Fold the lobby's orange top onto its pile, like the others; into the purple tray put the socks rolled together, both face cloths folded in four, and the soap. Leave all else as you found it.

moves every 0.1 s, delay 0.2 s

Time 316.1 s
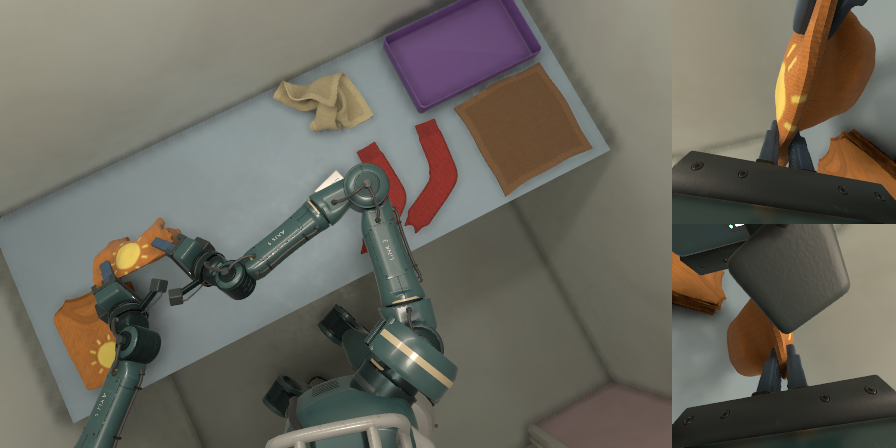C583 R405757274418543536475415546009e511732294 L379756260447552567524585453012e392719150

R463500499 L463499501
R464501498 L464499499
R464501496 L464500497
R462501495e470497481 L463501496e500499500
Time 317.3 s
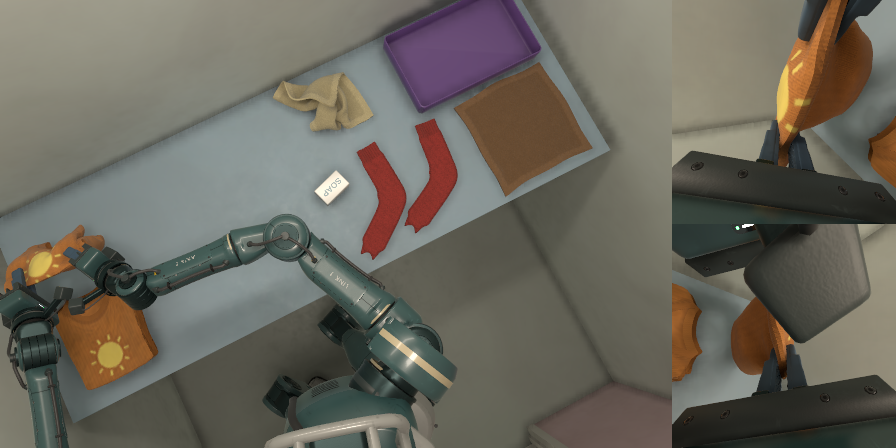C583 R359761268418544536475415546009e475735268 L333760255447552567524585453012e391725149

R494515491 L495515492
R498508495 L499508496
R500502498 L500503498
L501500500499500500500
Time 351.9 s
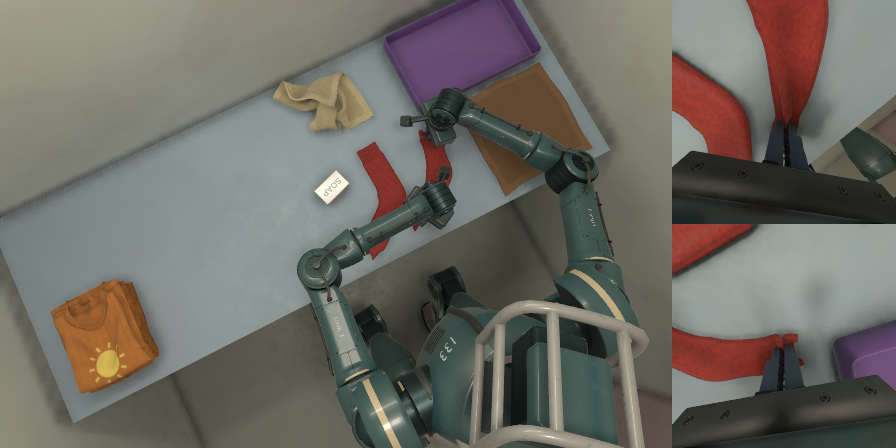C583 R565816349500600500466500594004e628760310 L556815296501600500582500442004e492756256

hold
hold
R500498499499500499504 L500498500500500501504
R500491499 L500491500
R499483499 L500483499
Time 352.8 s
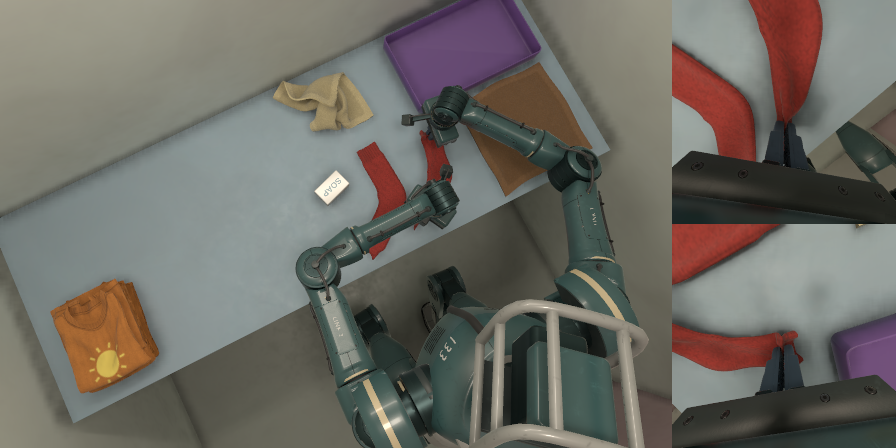C583 R564808348500600500466500594004e629757311 L556807296500600500582500442004e491752257

R490481494500497500500 L495481494500497500500
R486482491499496500500 L492481491500496500500
R483482490500497500500 L488482489500497501500
R481485489500497500500 L486485487500497500500
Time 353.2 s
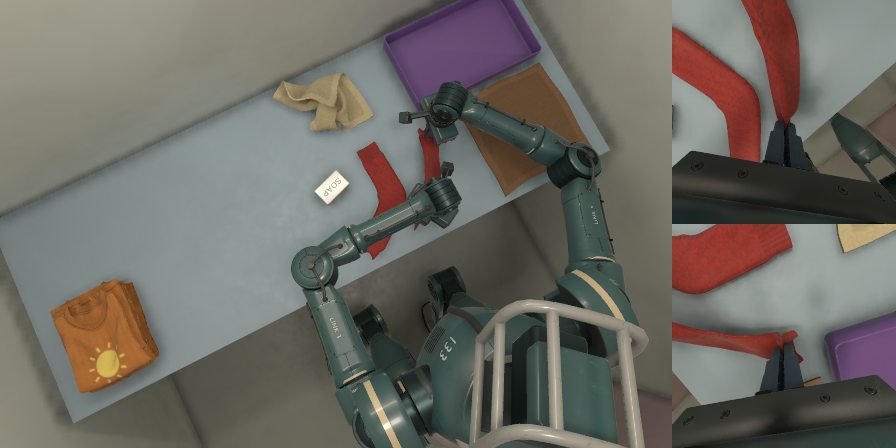C583 R560800345500600500463500593004e625754312 L554799294500600500583500445004e488749256

R480489489500497500500 L485488487500496500500
R480494489500497500500 L485494487499496500500
R480498489500497500500 L484499487499497500500
R480502489500497500500 L483504487500497500500
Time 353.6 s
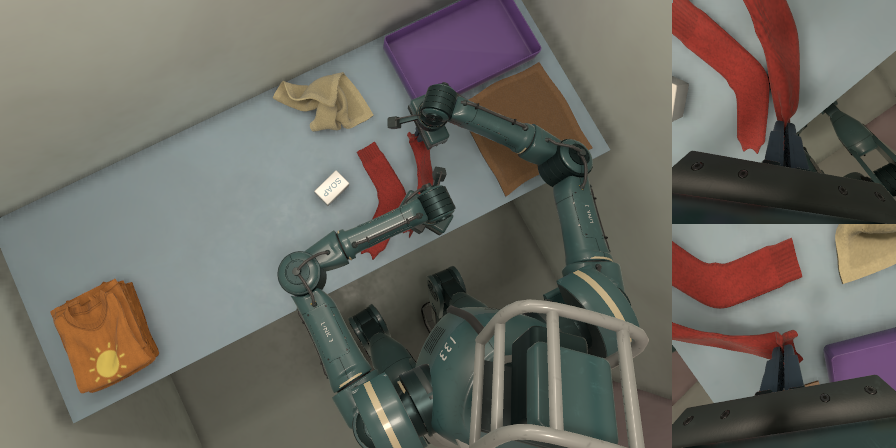C583 R552794341500600499459501591004e618752313 L548793288500600500586500449004e481747253

R479505488500497500500 L482506487500497500500e483501488
R479508488500497500500 L482509487500497500500e483501487
R480510489500497500500 L483510488500497500500
R481511490500497500500 L485512491
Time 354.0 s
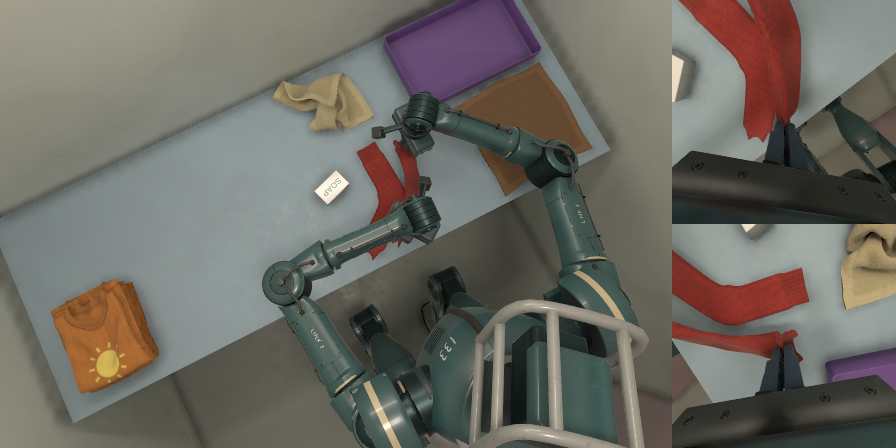C583 R543795336501600499455501589004e611753312 L540794283500600500588500453004e473748248

R483512492 L486513494499499500500
R485515495500499501500 L486515497
R485518498 L486518500
R486520500 L487519501
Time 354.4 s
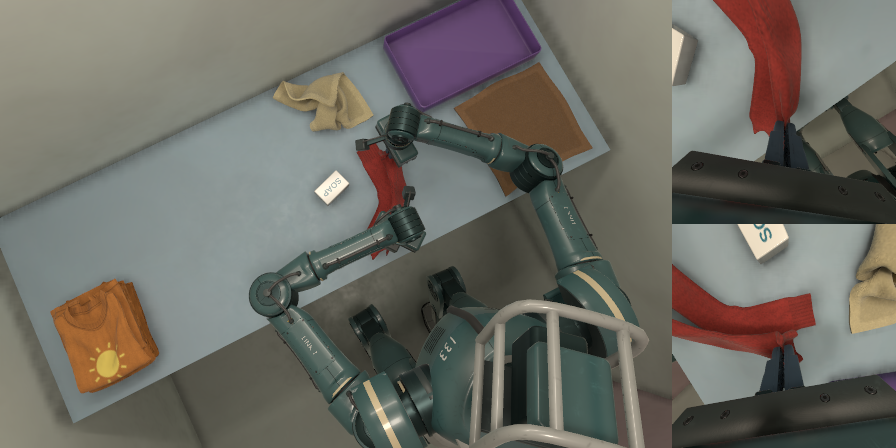C583 R535800332501600499452501588004e604755310 L534800279500600500590500456004e468751242

R487521501 L488519501
R490520501 L491518500
R492518500 L493516500
R494514499 L495513500
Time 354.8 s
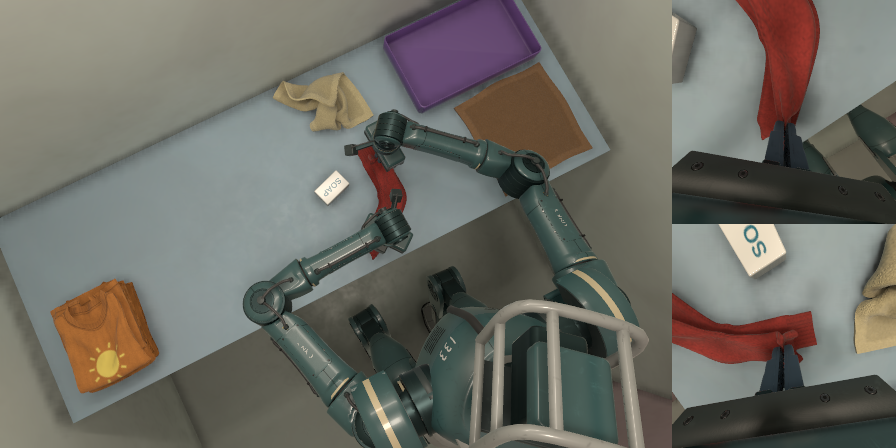C583 R529809332500600499452501588004e599758307 L528808279500600499590500456004e465754238

R496510500 L496510500
R498505500
L500501500
hold
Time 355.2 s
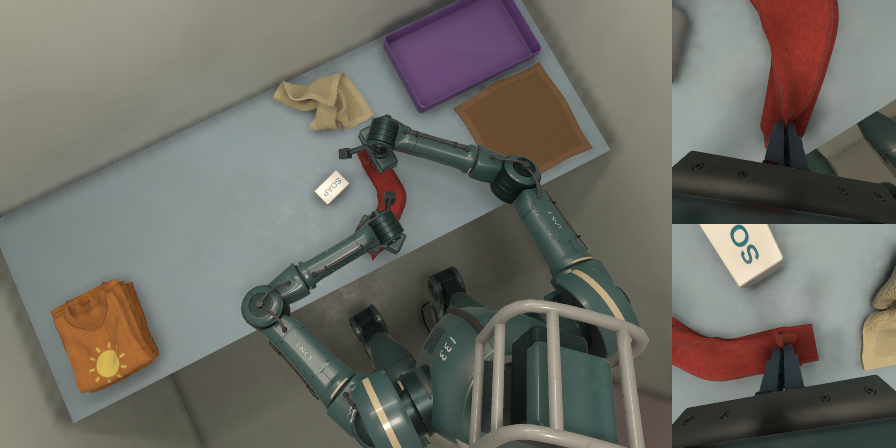C583 R527814332500600500452500588004e597759306 L526813280500600499590500456004e465756237

hold
R500500501500500500540 L500499500500500500538
R499499502500500500540 L500497500
R499498503500500500538 L500496500
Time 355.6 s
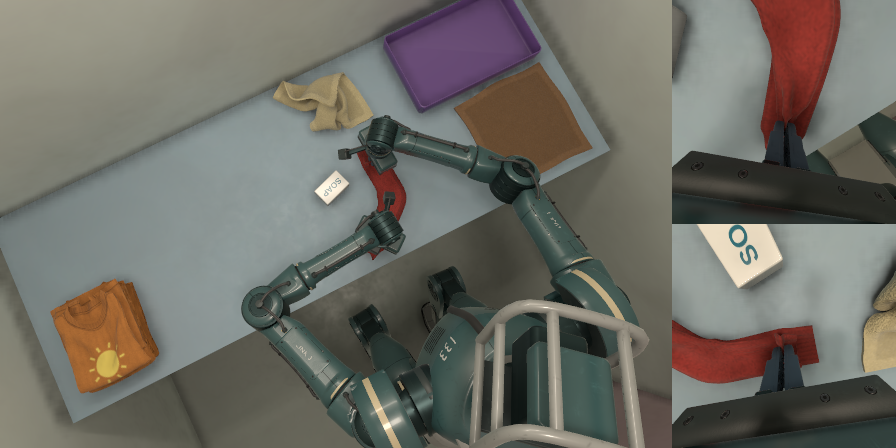C583 R527814332500600500452500588010e597759306 L526813280500600499590500456010e465756237

R499498504 L500495500
R499498504 L500495500501499500500
R499499504 L500495500
R499499503 L500496500500500500500
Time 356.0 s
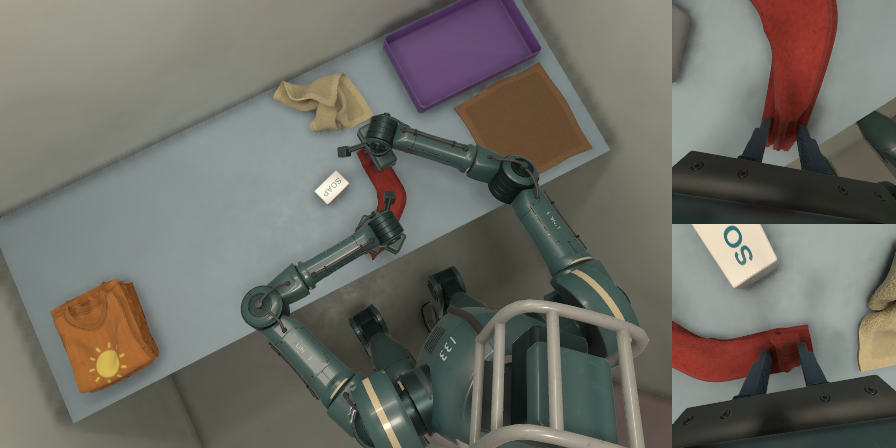C583 R527813334500600500452500588046e595759306 L526811280500600500590500456042e464755237

R499499502 L500497500
hold
hold
hold
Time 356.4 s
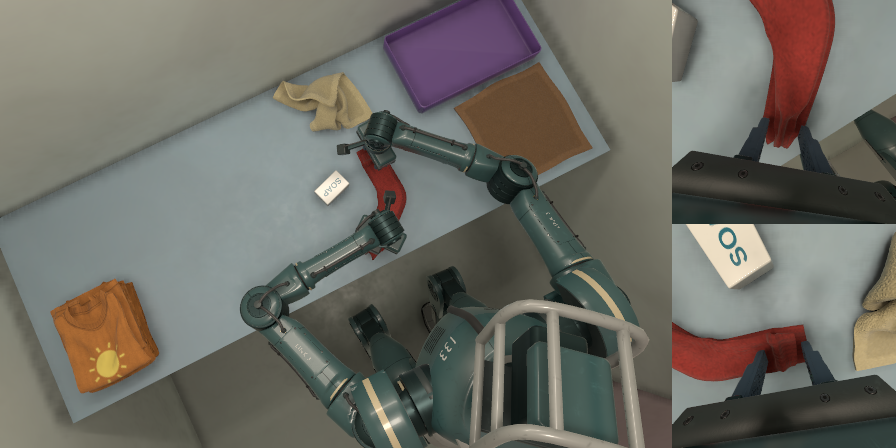C583 R526813335500600500452500588048e595758306 L526810280500600500590500456042e464755237

R500501500499500499500
R500502499
R500503499499500499500
R501504499498500499500
R500503499
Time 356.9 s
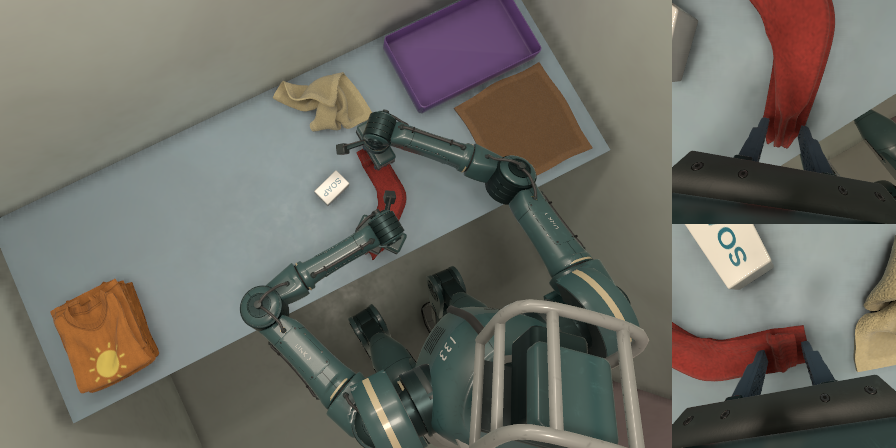C583 R526814335501600498452502588048e594758305 L526810280500600500590500456042e464755237

R500502499499500499500
hold
R500501500
hold
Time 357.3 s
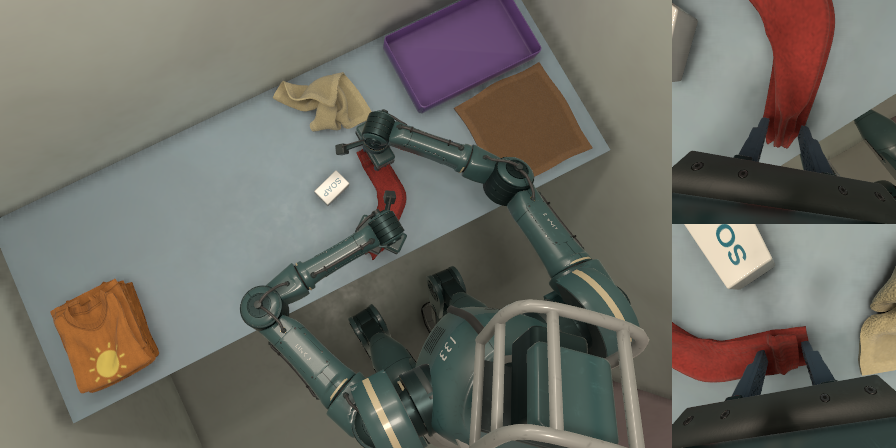C583 R526815334503600496452504588048e593758305 L526810280500600500590500456042e464755237

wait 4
R500501500
R500503500
R500504500
R500504500
hold
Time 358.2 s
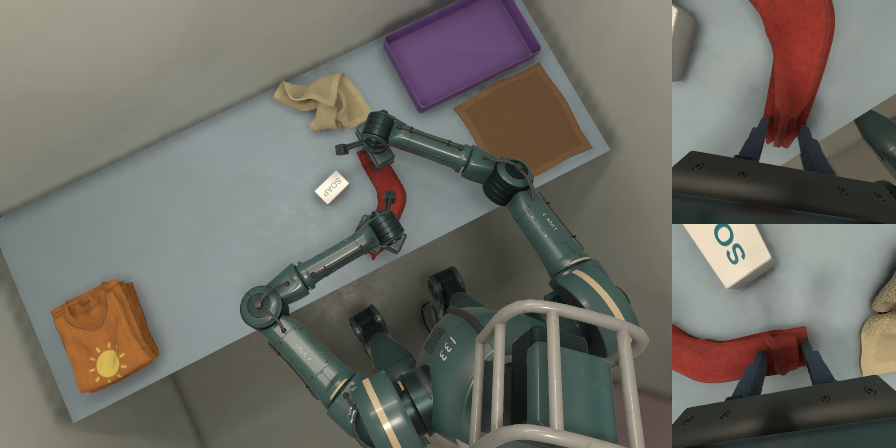C583 R526816334502600497452504588048e592758304 L526810280500600500590500456042e464755237

R501504499499500500500
hold
hold
hold
hold
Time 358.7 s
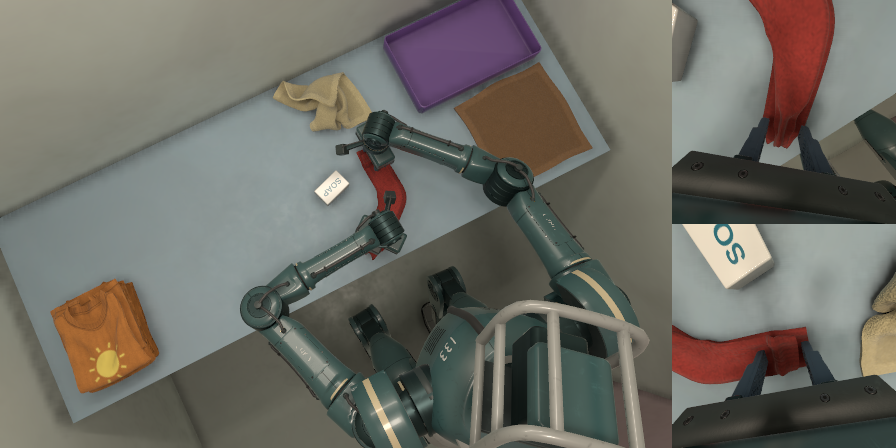C583 R526816334502600497452504588048e593759305 L526810279500600500590500456042e464755237

R501504500499500500497
hold
R501504499500500499497
hold
R501504499499500499497
R501505500
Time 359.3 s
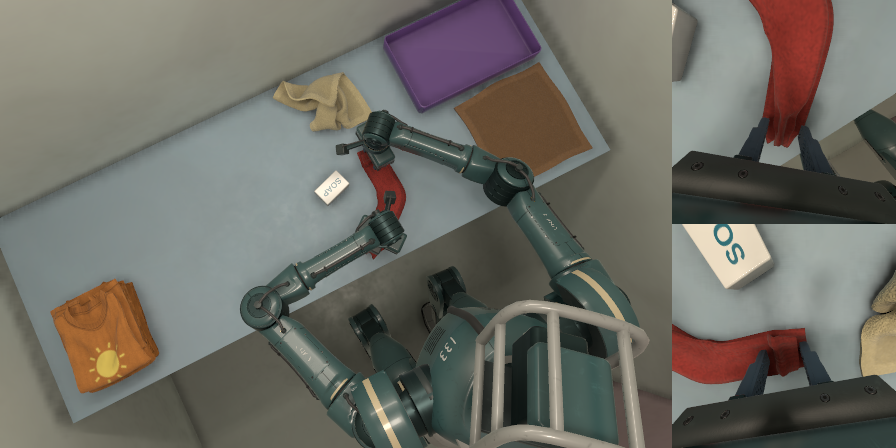C583 R526816334502600497452504588043e593759305 L526810279500600500590500456042e464755237

R501505500499500500497
hold
R501504499500500500497
hold
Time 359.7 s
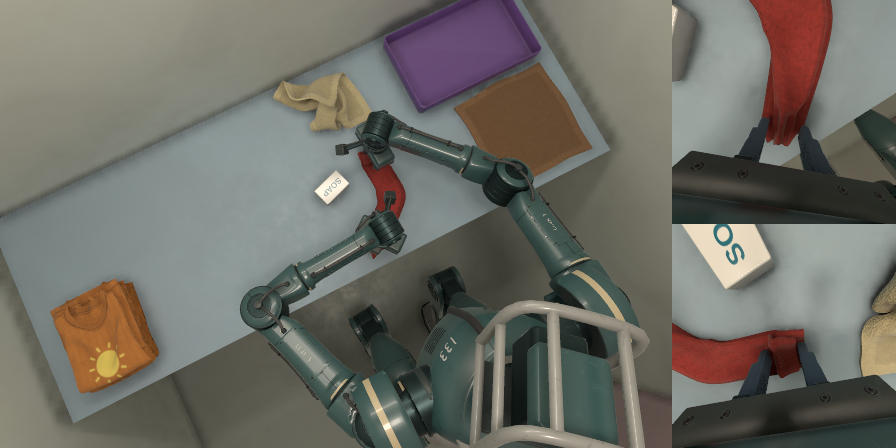C583 R526816334502600497452504588038e593759304 L526810279500600500590500456042e464755237

R501505500499500499497
hold
R501505500500500499497
hold
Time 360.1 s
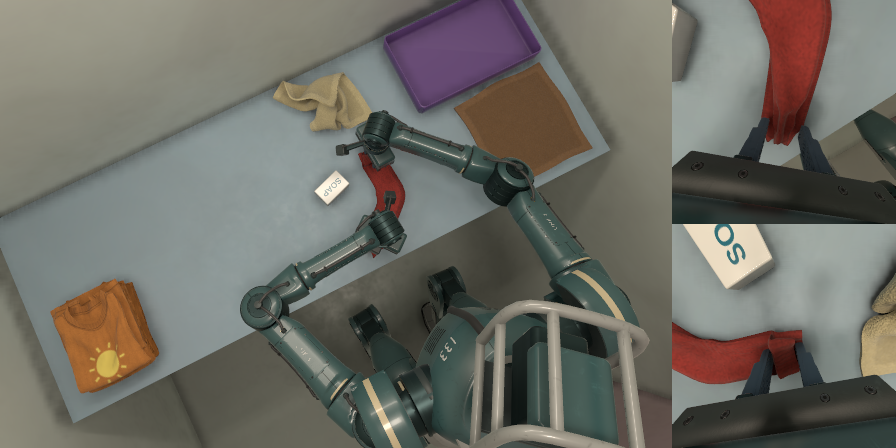C583 R526816334502600496452504587032e592759304 L526810279500600500590500456042e464755237

R501505499499500500497
hold
R501505500500500500497
hold
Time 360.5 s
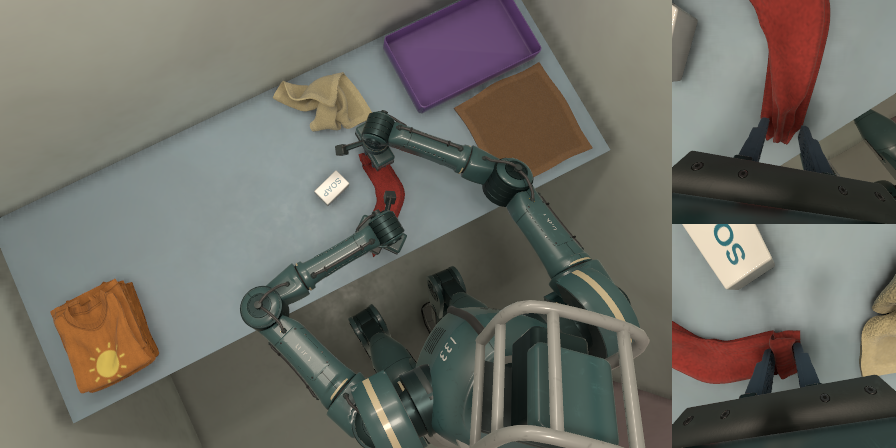C583 R526816334502600496452504587027e593759304 L526810279500600500590500456042e464755237

R501505500500501499497
hold
R501505500499500500497
hold
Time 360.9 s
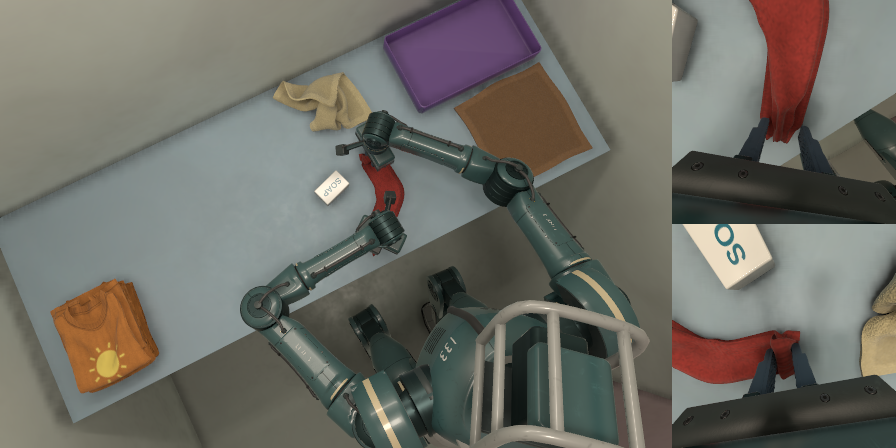C583 R526816334502600497452504588022e592759304 L526810279500600500590500456042e464755237

R501505500500500500497
hold
R501505500500500499497
hold
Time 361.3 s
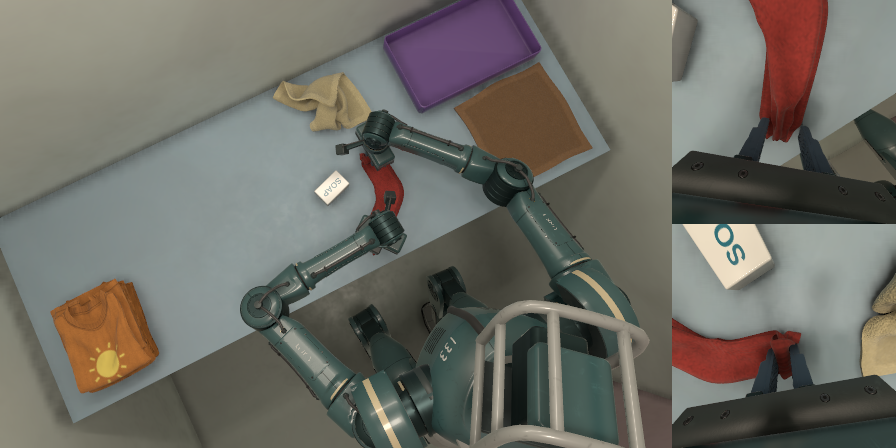C583 R526816334502600496452504588018e593759304 L526810279500600500590500456042e464755237

R501505500500500500497
hold
R501505500500500500497
hold
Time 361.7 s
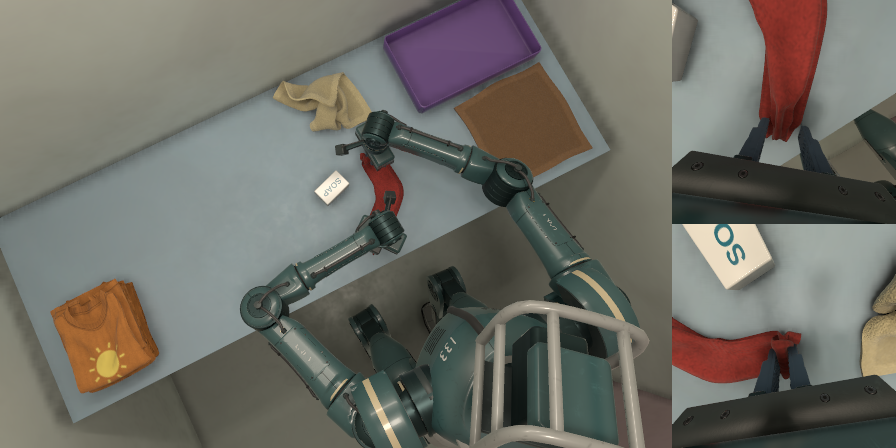C583 R526816334502600496452504588014e593759304 L526810279500600500590500456042e464755237

R501504500500500499497
R501505500
R501505500500500500497
hold
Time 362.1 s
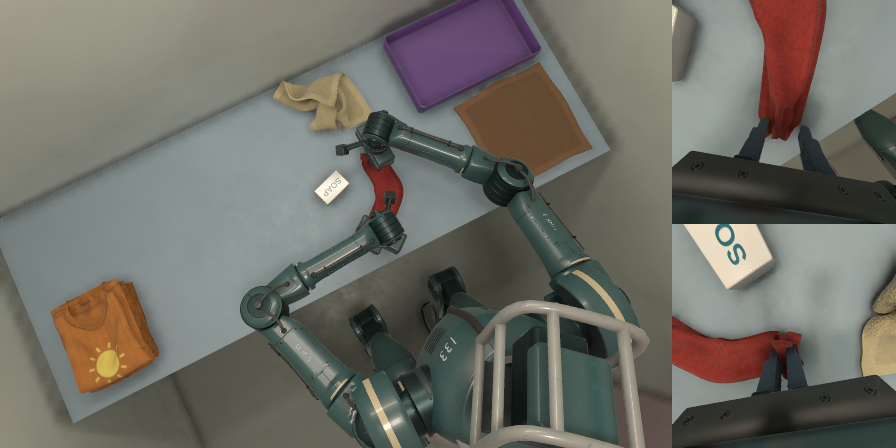C583 R526816334502600496452504587009e592759304 L526810279500600500590500456042e464755237

R501505500
hold
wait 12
R502500499 L495488499500500500528
R502494498 L488476498
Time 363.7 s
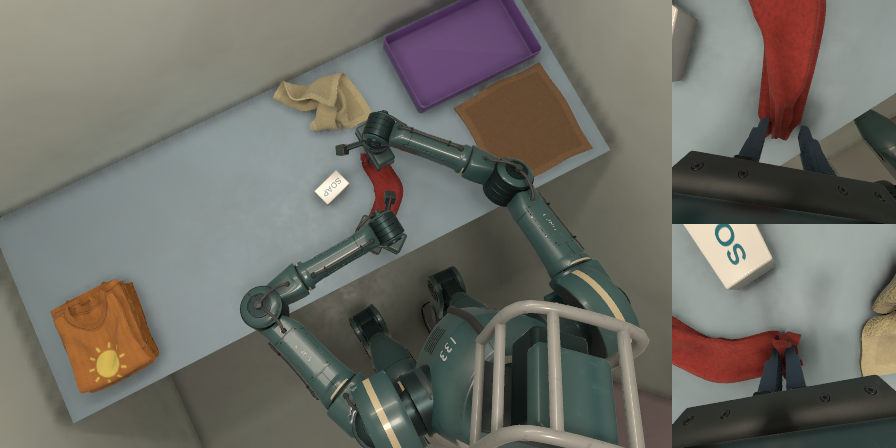C583 R526816334502600497452504587007e593759304 L526810279500600500590500456042e464755237

R502486497501501500500 L483470498502503500500
R503479496502501501500 L480470498505506500500
R503477495 L479474500508508499500
R503477495502500501500 L479480501510511499500
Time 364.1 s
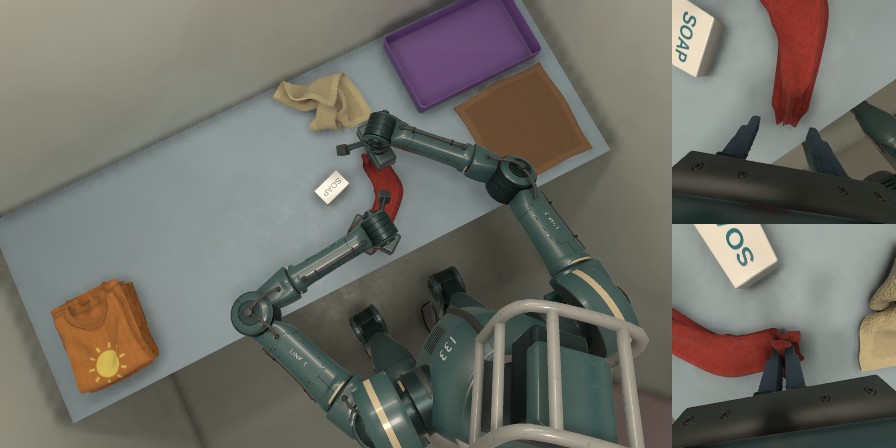C583 R527810333501600498452503588006e596758306 L520798279500600504588502452070e459749233

R503477495503499502500 L480484502512512499500
R503477494504498502500 L482486502513512500500
R503477494504497503500 L483488502513513500500
R503477493505497503500 L485489504512513500500
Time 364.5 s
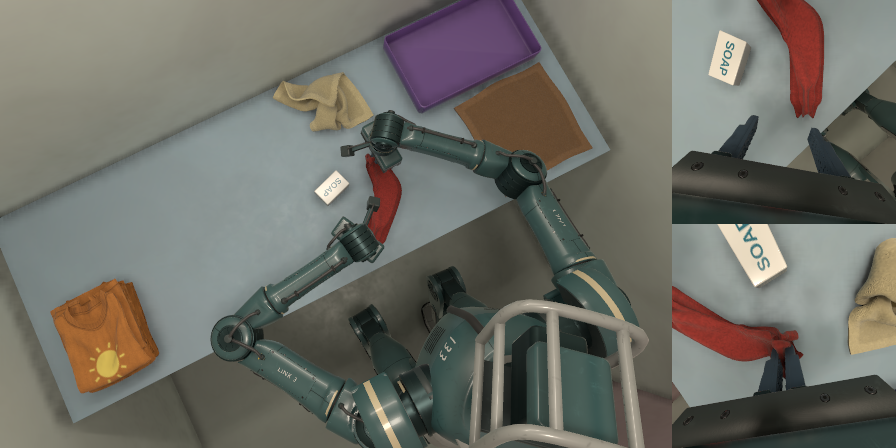C583 R528800330499600502451498587006e600755308 L511790279503598521579511439070e451745221

R503478492505497504500 L488492504511512500500
R503478492505496504490 L491493504510513502500
R504478491505496503500 L492494504509514505500
R504477491505497503500 L492495504508514507500
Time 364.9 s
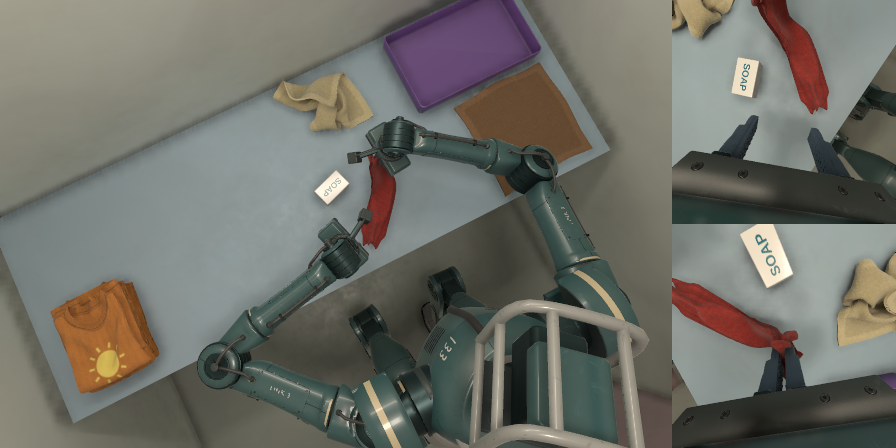C583 R530790327493599510447488584006e605753310 L505786281507593537565523428070e446744210

R503478492506497504500 L492495503507513508500e496493490
R502478493506496504500 L493495503507513508500
R502479494505496504500 L494496503507514508500
R502479495505496504500e508489504 L494496503507514508500
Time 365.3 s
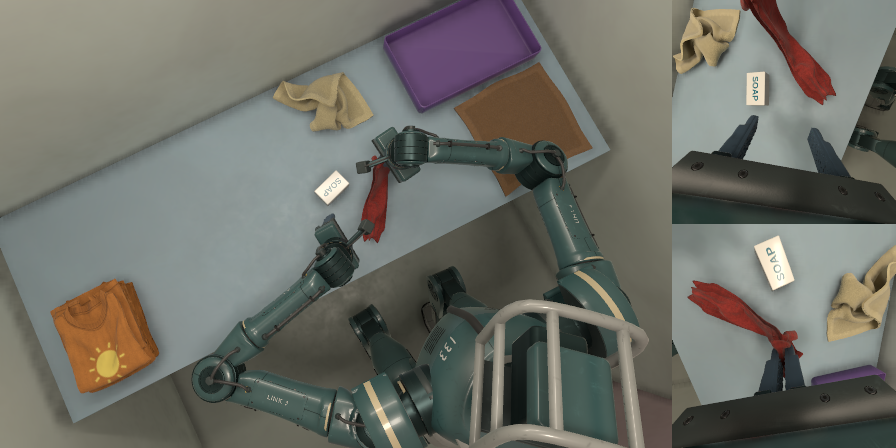C583 R531781323487598518443478579006e608751312 L502784282505589546546539420070e445742206

R501479497505496504500e507488504 L494496504508513509500
R500481498505496503500e504493502 L495497503507512508500
R500489499503498502500e502496501 L497498502504508505500
Re501500500
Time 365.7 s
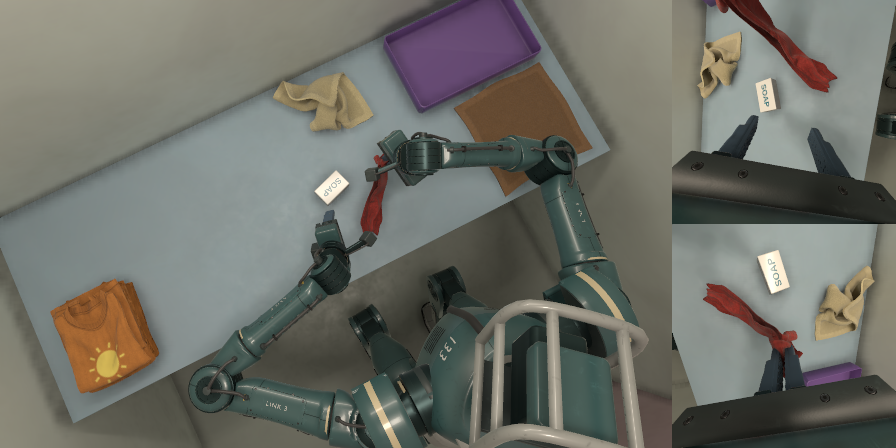C583 R531772322481595524440469574006e611747313 L500782284504584554524552418070e444741201

hold
hold
hold
hold
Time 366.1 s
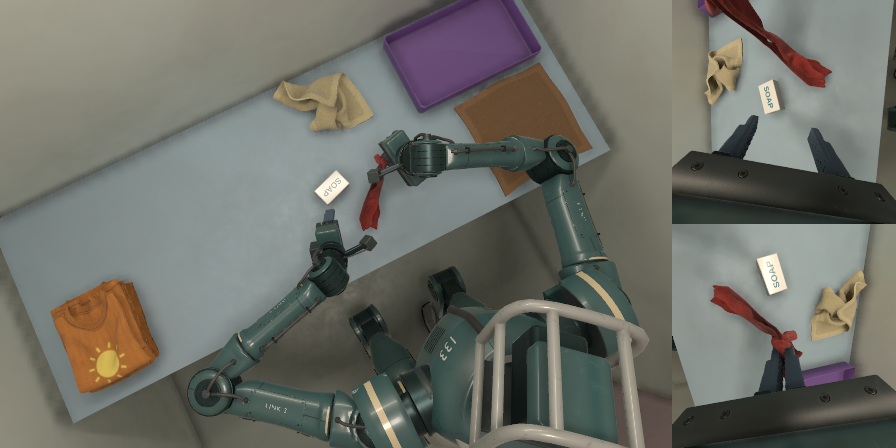C583 R531771322480595525440468574006e611747313 L499782284504583555520553418070e443741201

R500490500503497503500 L498499501503506503500
R499480499505495505500 L496498502506512506500
R499477498505495505500 L496497502507514508500
R499480499505495505500 L497497503507513508500
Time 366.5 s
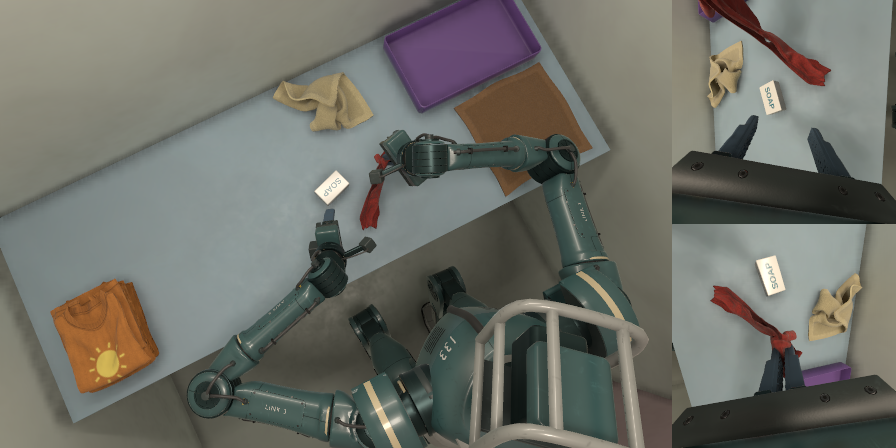C583 R531767321475593527439463570006e612745314 L498781284506581558511558419070e443741198

R500481500505495505500 L497497504508513508500
R500482500504495505500 L498497504508514508500
R499482499504495505500 L498497504507514508500
R499482499505495505500 L498497505507514508500
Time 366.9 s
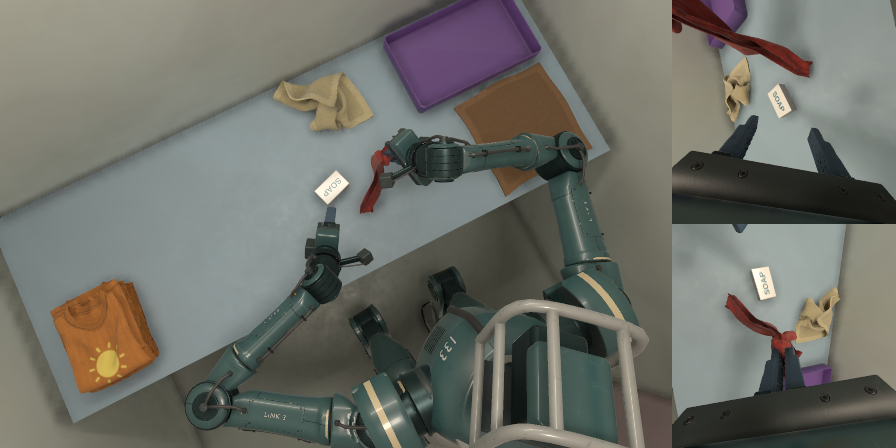C583 R531758321467589531437454563006e615743314 L497780286509575566487567426070e443741193

R500482500505495505500 L498497505507513510500
R500482500504496505500 L498497505507512511500
R499483500504496505500 L499496505507511511500
R499484500505495505500 L499496505506511511500
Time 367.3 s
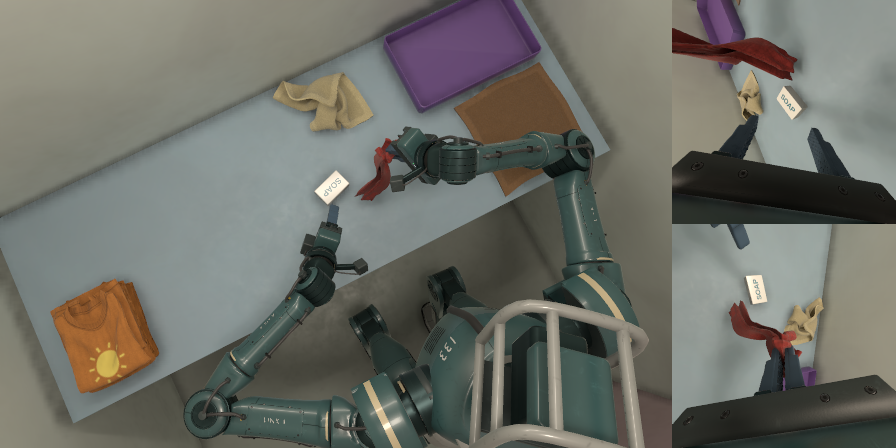C583 R531750321458584534437446555006e617741315 L496779288511569571463570439070e442740191

R499483500505495505500 L500497506506512512500
R499483501505495505500 L500497506506512512500
R499483501504495505500 L500497506507511511500
R499482501504495505500 L500497506507511511500
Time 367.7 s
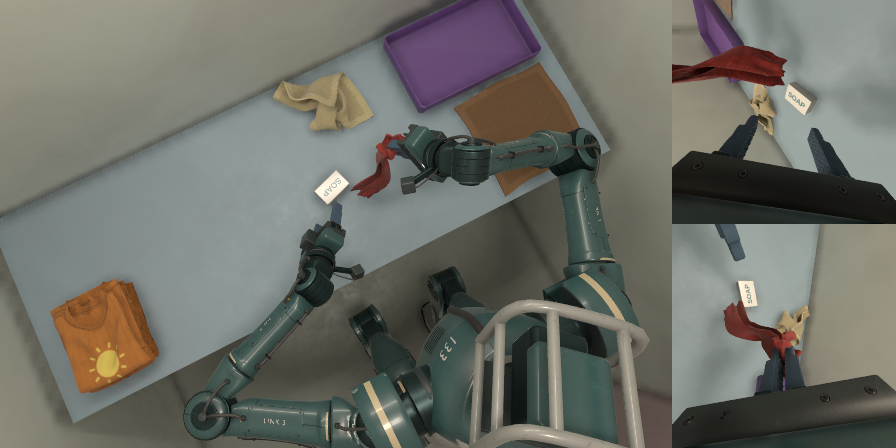C583 R530743321449578537437437546006e620740315 L496777290513564576442566453070e442740190

R498482502503495506500 L501497506506511512500
R497483504503495506500 L501497506506512512500
R496483506503495505500 L502497506507512512500
R495482507503494505500 L502496506507511511500
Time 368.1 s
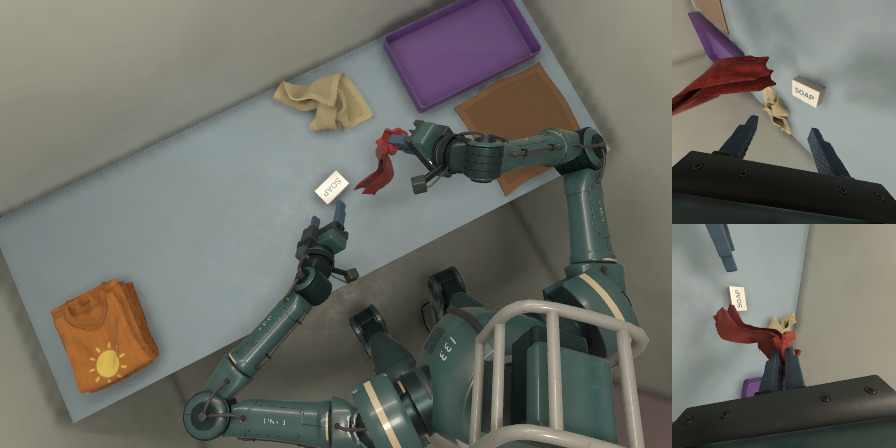C583 R529736322440572536439430538005e622739315 L497776293515559579424558471070e442740190

R494482508503494506500 L502496506506511511500
R494484509503495506500 L503496506506511512500
R494485510504495506500 L503497506506512512500
R494485511504495505500 L504497506506512512500
